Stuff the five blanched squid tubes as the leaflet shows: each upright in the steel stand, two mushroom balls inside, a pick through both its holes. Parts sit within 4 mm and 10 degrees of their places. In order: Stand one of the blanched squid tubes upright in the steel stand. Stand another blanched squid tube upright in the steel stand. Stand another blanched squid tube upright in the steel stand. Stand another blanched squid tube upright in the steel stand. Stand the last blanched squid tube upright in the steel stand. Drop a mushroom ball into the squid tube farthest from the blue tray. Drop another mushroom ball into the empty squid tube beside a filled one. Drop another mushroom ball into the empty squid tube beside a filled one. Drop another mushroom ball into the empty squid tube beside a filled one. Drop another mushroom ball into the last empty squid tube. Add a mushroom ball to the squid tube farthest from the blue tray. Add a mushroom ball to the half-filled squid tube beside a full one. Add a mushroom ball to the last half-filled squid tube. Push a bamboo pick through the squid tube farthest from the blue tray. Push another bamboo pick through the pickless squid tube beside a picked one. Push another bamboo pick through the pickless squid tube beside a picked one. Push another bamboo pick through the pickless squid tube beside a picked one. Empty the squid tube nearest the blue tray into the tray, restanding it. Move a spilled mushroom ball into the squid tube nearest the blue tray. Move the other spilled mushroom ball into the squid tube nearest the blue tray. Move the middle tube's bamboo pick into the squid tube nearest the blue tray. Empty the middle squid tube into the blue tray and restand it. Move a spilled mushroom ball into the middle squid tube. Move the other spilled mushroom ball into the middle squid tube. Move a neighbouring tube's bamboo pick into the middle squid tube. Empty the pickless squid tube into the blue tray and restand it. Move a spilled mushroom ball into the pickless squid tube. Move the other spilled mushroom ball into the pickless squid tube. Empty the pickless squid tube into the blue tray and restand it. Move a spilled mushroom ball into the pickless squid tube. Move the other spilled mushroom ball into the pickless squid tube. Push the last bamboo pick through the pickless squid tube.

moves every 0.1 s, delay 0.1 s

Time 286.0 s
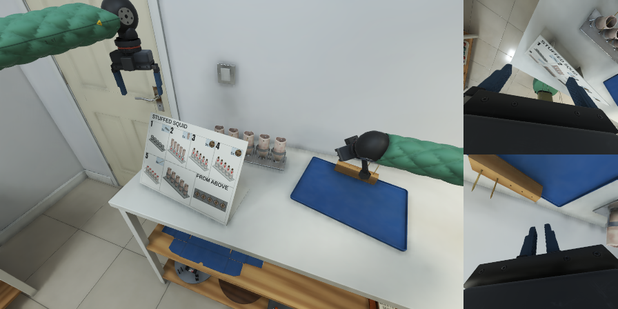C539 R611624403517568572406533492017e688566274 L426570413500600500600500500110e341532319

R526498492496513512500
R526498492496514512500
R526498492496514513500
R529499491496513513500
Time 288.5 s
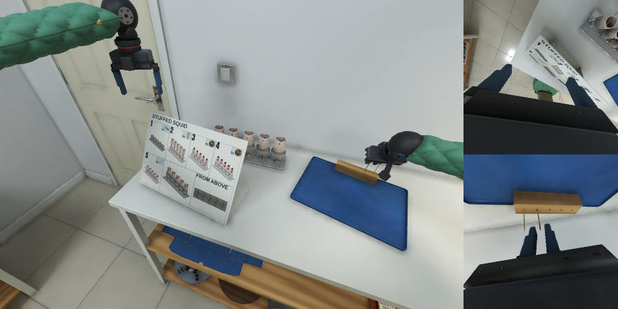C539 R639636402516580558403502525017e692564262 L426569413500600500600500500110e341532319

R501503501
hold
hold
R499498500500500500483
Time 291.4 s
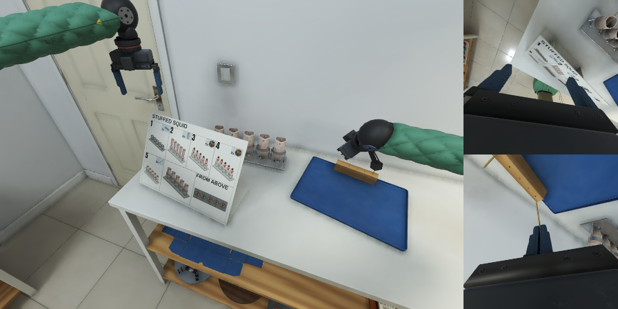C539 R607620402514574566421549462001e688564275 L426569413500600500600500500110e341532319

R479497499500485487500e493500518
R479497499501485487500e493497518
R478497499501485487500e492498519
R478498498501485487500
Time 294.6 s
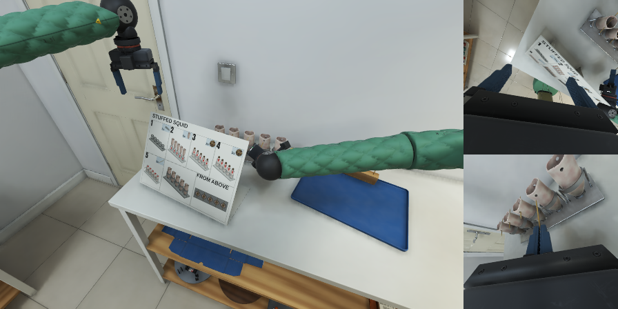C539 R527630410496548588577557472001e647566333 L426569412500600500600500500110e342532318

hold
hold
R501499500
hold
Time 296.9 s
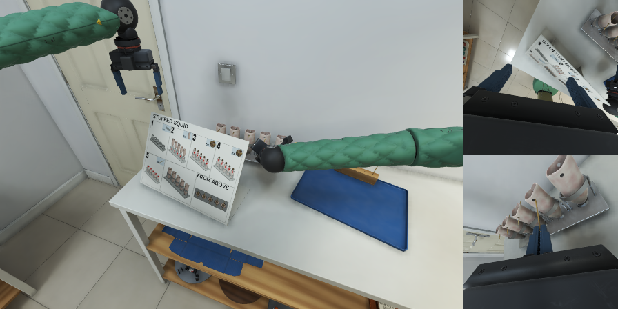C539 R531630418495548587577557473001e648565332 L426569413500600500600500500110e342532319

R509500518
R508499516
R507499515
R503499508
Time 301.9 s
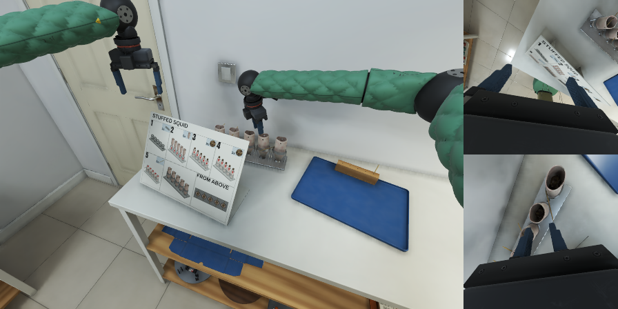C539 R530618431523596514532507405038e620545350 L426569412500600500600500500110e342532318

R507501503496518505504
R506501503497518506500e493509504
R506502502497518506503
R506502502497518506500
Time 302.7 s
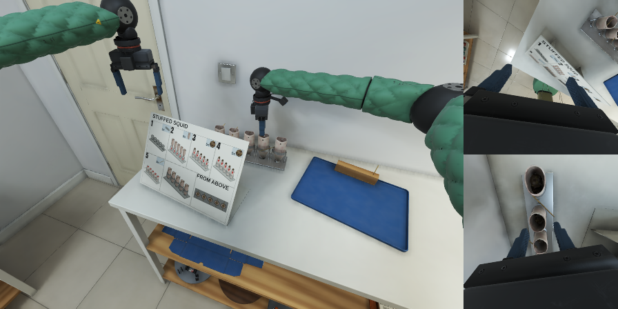C539 R534621434510599496479498402050e621553349 L426569412500600500600500500110e342532318

R506516502499505502500
R505518500e492513504
R503517498500501500503e491511504 Le506502507
R502514498e490510505
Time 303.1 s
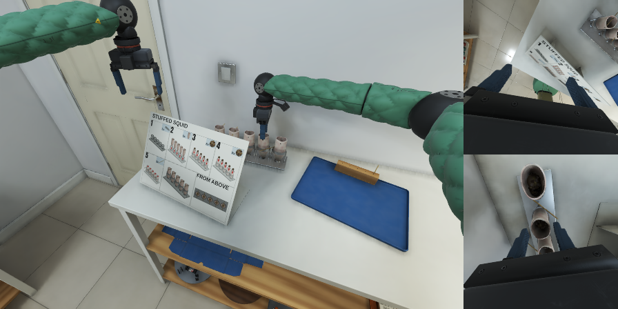C539 R536627435506600493472495404050e622556349 L426569412500600500600500500110e342531318

R501509498
R502505498
hold
R501499499
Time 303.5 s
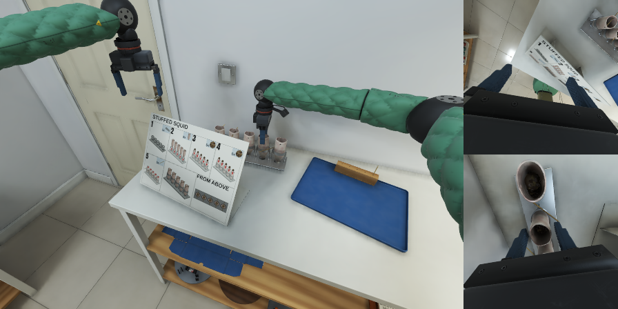C539 R536633435506600493471496404053e622559349 L426570412500600500600500500110e342532318

R500499499500500500497
hold
R501499499500500500497
hold
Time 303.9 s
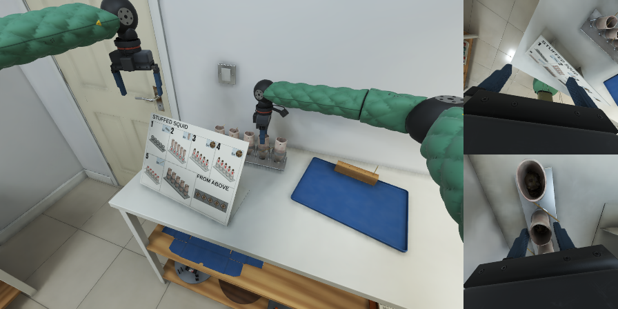C539 R536633435507600493471495404047e622559349 L426570412500600500600500500110e342532318

R501498498500500500497
hold
R501498499500500500497
hold
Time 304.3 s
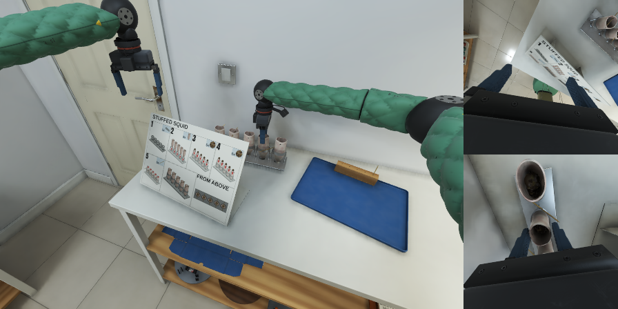C539 R536633435507600493471495404041e622559349 L426570412500600500600500500110e342532318

R501499499500500500497
hold
R501499499500500501497
hold
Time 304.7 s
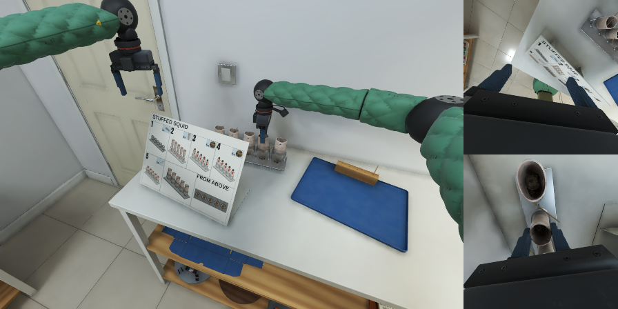C539 R536633435507600493471495404039e622559349 L426570412500600500600500500110e342532318

hold
hold
R501498498501500500500
hold
R502497498502501502500
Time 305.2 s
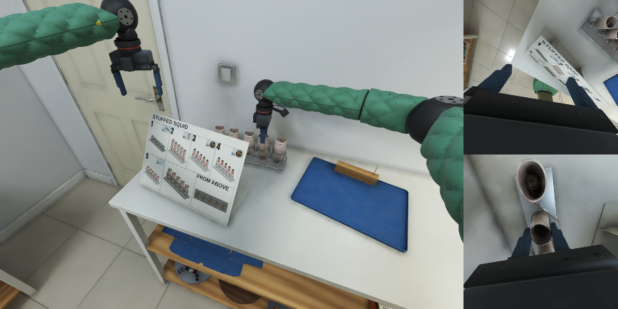C539 R536633435506600493471495404038e622560349 L426570412500600500600500500110e342532318

R503497498503502503500
R503497497503503503500
R503498497503503503500
R503499498503502502500
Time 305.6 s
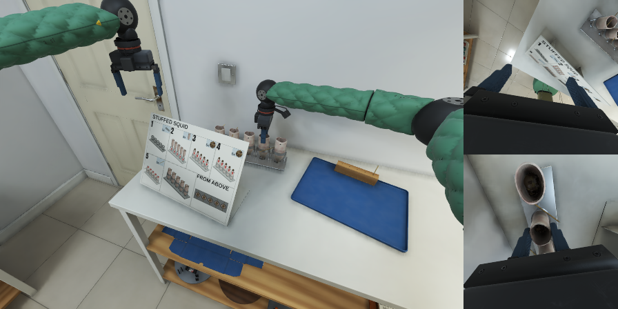C539 R537632435503600497469498405038e625560347 L426570412500600500600500500110e342532318

R502499498502502502500
R502499498
hold
R501499499
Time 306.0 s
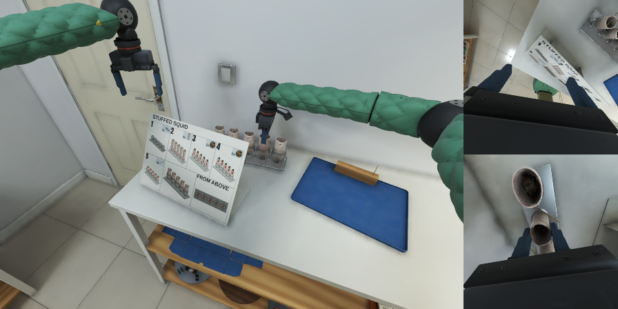C539 R537633434500600499466500406038e628561346 L426570412500600500600500500110e342532318

R501499499501500500514
hold
hold
hold
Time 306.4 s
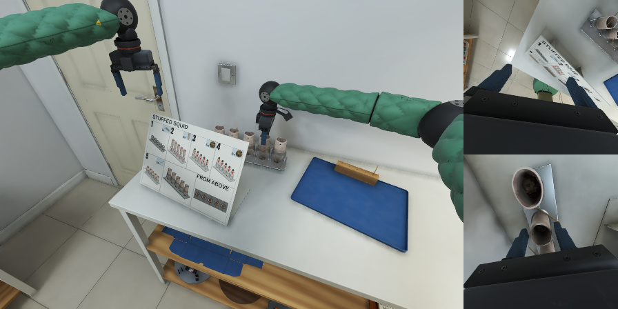C539 R538633434500600500466500406052e628561346 L426570412500600500600500500110e342532318

R501497499
R501490499
R501482499
R501476498
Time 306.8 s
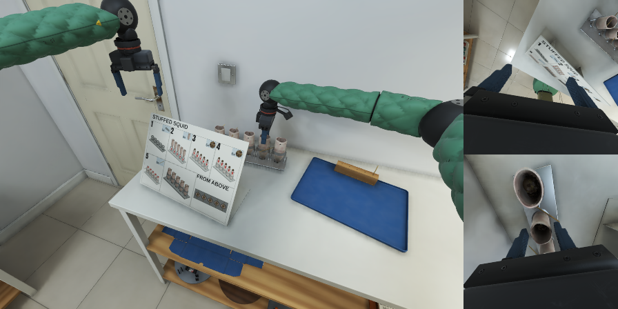C539 R538632434500600500466500406052e628560346 L426570412500600500600500500110e342532318

R501474498e493491504 Le506504507
R500474499
R500476499
R501485499
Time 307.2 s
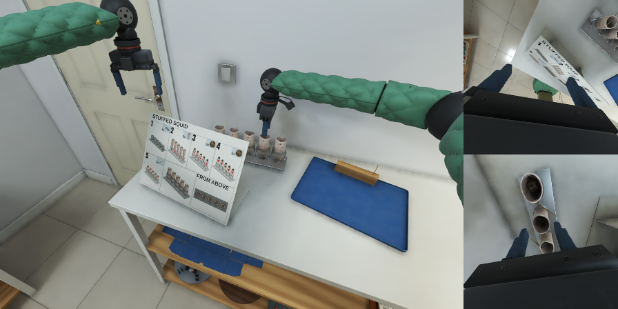C539 R537620434500600500466500406052e629555345 L426570412500600500600500500110e342532318

R502492499
hold
hold
hold
hold
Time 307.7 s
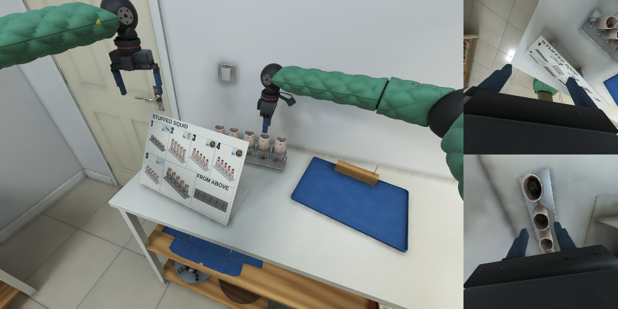C539 R538617434500600500466500406052e629553345 L426570412500600500600500500110e342532318

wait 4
R499500496501497498497
R498501494503494495500
R498501493504490493500
R499500494505488491497
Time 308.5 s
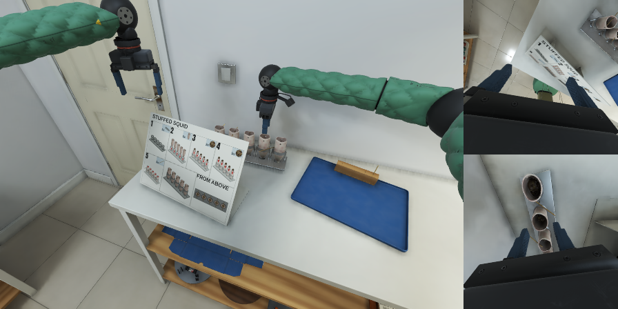C539 R537618433504600502470503405049e628553346 L426570412500600500600500500110e342532318

R499501494506487490500
R499501494506486489497e488492506
R499501494506486489500
R499500494506487489497
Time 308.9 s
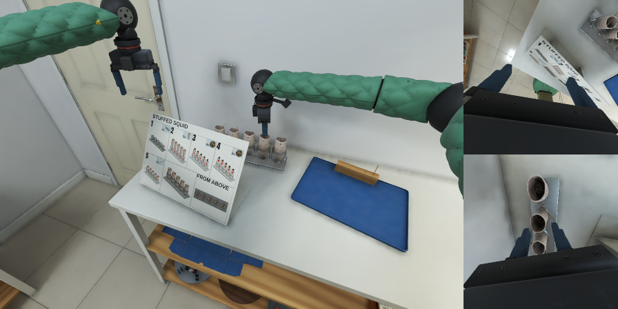C539 R536619431516598512490514401043e627549346 L426570412500600500600500500110e342532318

R499501495506487490500
R498501495506486490497
R498502495506486489500
R498502495507486489497
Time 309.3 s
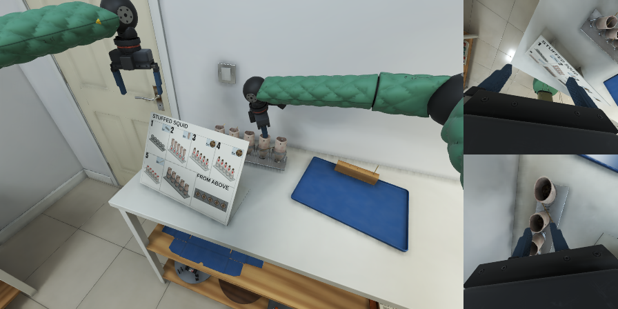C539 R535620430527593525512522403037e625545347 L426569412500600500600500500110e342532318

R499503495506487490500
R499505495506488491497e490498505
R497513493504492494500e489504506
R495522491502495496497e488511507
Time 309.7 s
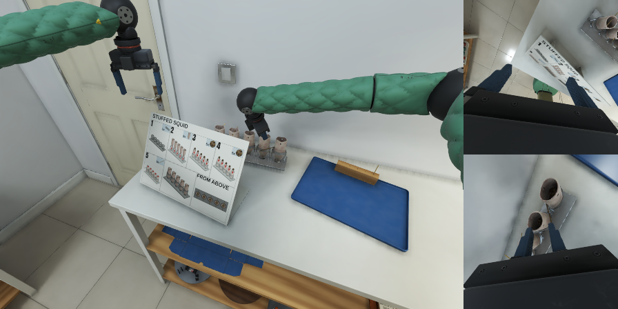C539 R534622428535585539534527410031e624543348 L426569412500600500600500500110e342532318

R496527493
R498526496500500500497
R501519498
R502511498500500500497
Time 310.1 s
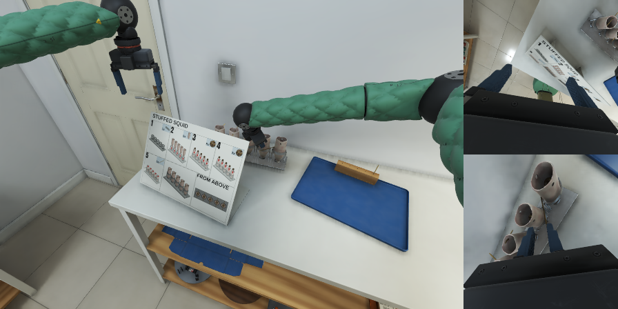C539 R532632426536583542539527412025e621547349 L426569412500600500600500500110e342532318

R501505498
R501500498500500500497
R501498499
R501498499500500501497
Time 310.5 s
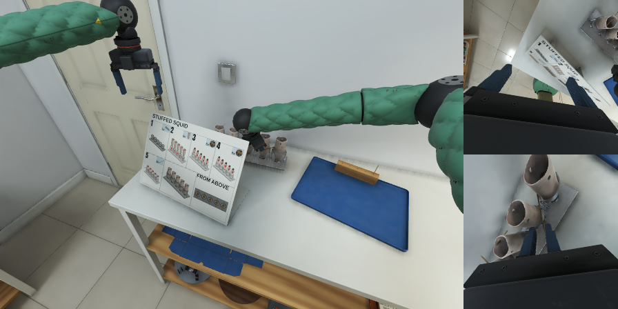C539 R532636425536583542539527412019e621549350 L426569412500600500600500500110e342532318

hold
R501499499500500500497
hold
R501498499500500500497
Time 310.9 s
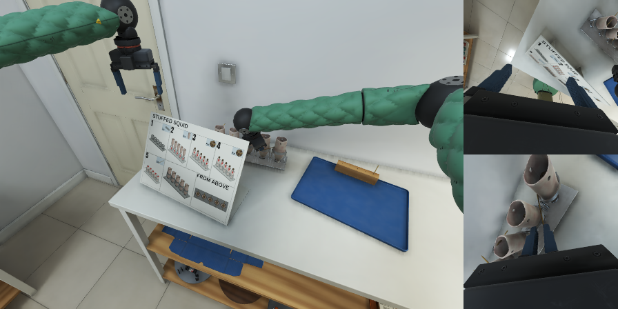C539 R532636425536584542539527412013e621549349 L426569412500600500600500500110e342532318

hold
hold
R502504499
R502509500
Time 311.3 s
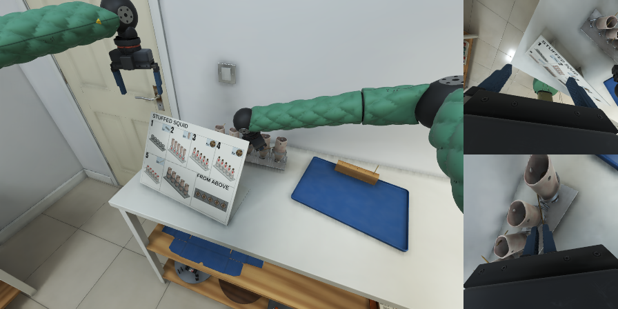C539 R532635426536584542539527412010e621549350 L426569412500600500600500500110e342532318

R502511500501500500500
R502509500
R501508499
R501505499
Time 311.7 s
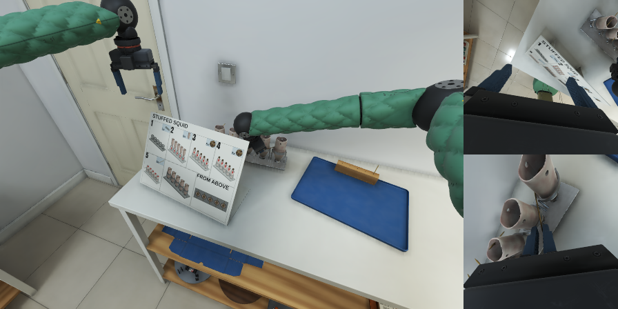C539 R533640426536583542539528412010e621551350 L426569412500600500600500500110e342532318

R501502499
R501500499
hold
R501499498500500500490
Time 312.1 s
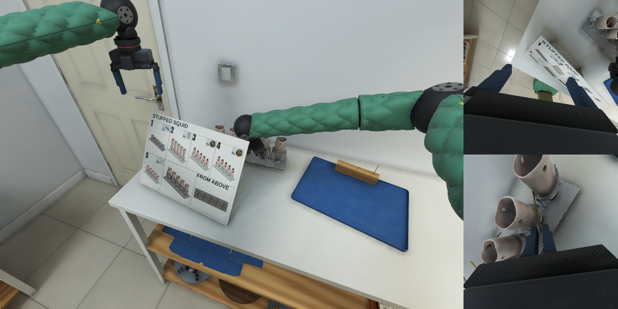C539 R533642426536583542539528412010e621553350 L426569412500600500600500500110e342532318

hold
hold
hold
hold
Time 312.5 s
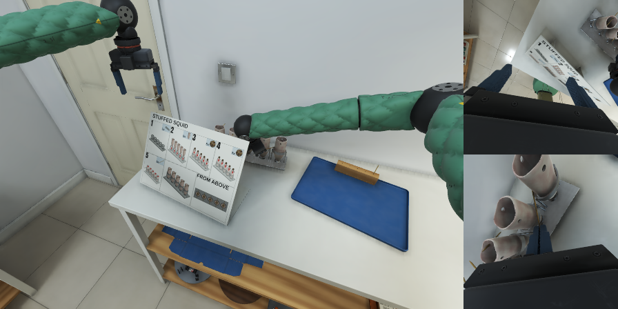C539 R533642426536583542539528412001e621553350 L426569412500600500600500500110e342532318

hold
R501497498500497500500e498500501
R501497496501493500500e502498499
R502496494501490501500
R502497494501489501500
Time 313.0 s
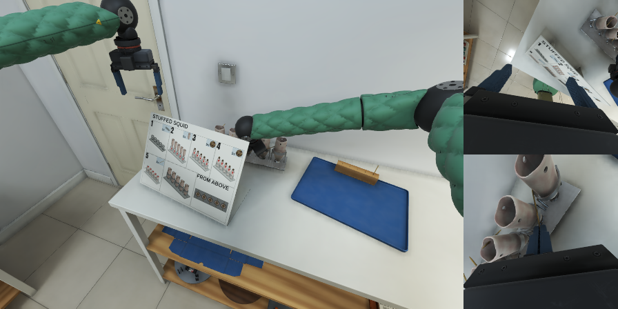C539 R533642425533583545545528415001e622551349 L426569412500600500600500500110e342532318

R503496493502487501500
R503496492503485502500
R504496491504484503500
R505496490504483504500
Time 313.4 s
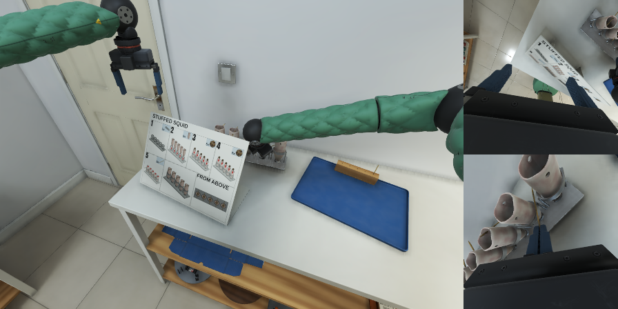C539 R534640422521582553560532427001e629550345 L426569412500600500600500500110e342532318

R505496490504483505500
R506495490504483506500e526501482
R506495489504484506500
R506494489504486506500
